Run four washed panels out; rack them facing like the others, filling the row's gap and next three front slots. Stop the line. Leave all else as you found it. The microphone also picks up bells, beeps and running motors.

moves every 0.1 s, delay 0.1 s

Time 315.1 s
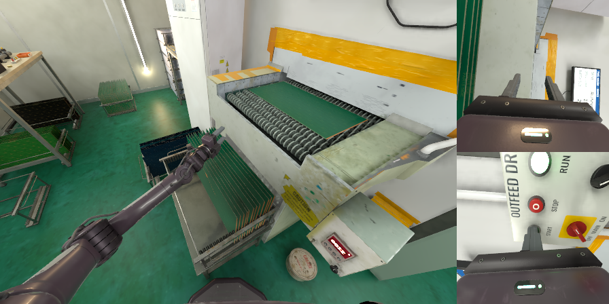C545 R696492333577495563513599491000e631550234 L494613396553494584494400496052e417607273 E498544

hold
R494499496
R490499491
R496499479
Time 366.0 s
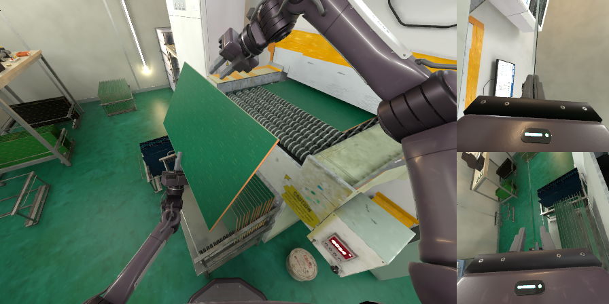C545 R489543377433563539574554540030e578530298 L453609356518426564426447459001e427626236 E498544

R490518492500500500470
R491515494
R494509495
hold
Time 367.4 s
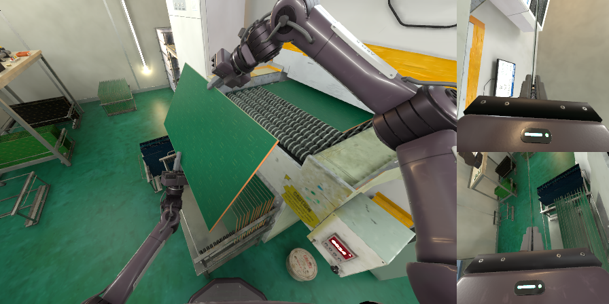C545 R485552375433564539574553540002e580535299 L453608356519426564426446460014e427626236 E498544

hold
L495507495500500500510
L485519490
R499496499501500500500 L475523485498500503500
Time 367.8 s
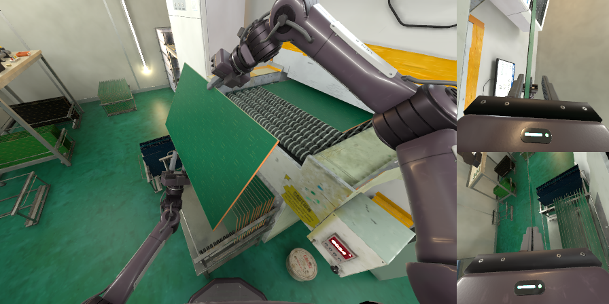C545 R484552375434564539575552541002e580535299 L452610356519426564426447460040e427626235 E498544

R495495501502500497500 L467517481496500508500
R491494503504500493500 L462509479494499511500
R489494505507501487500 L461502478493499513500
R481499501508500486500 L467494481493500514500
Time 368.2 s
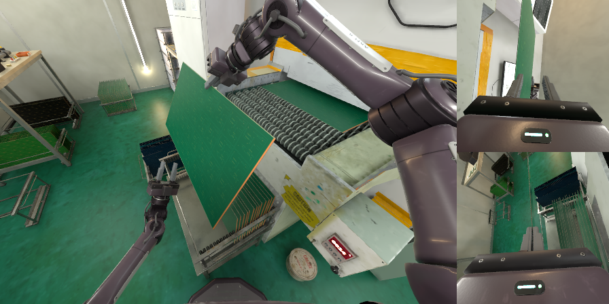C545 R482551376438567541578546543002e575531299 L438617348526432569432437463040e417623227 E498544

R477507498509499486500 L469492482493500514500
R475518495508499486500 L474493485494500512500
R474527494508499486500 L483494488495501509500
R477536493507499488500 L490496493497500506500
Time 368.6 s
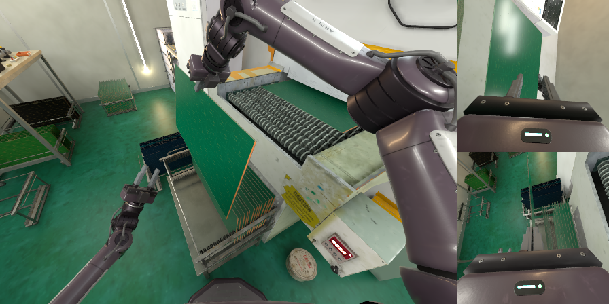C545 R472555377455574551586519548002e561525300 L425615341538446575446421471040e399612217 E498544

R484544494506499491500 L496498497
R492549495504499494500
R499551496502499497500
R503550496
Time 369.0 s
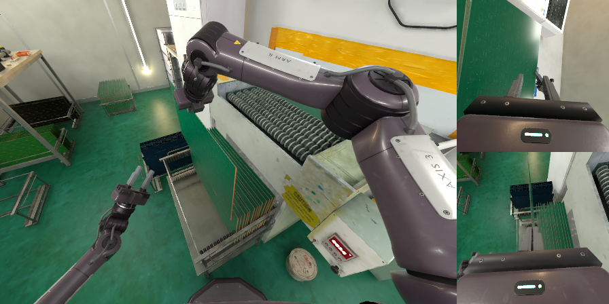C545 R464575375466573559587500549002e555530302 L422615340541451577450417473040e395608214 E498544

R505549496
R505543497500500500500
R503533497
R503519497
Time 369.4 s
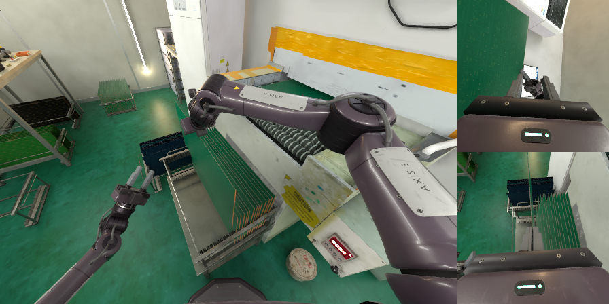C545 R465597375466572560587499550002e558541304 L422615339541450577450417473040e395608214 E498544

R503506497
R502498498
hold
hold
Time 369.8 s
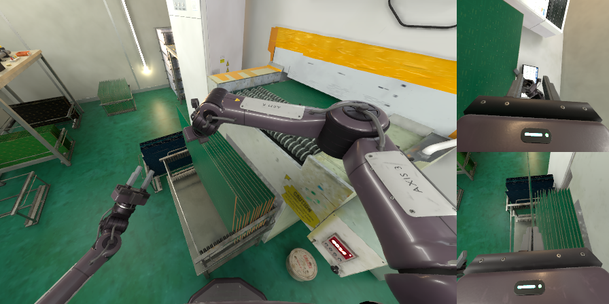C545 R466603374466573560587499550002e558544305 L422615339541450577450417473040e395608214 E498544

hold
hold
R503497499 L502499498
hold
hold
